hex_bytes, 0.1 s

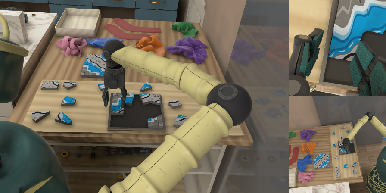R -80 726 917, 0 100 -1, 100 0 -4, 57. Base. Camera 1615, 4 60 80, 100 -6 0

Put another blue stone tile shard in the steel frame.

8008008008008008007E7800800800
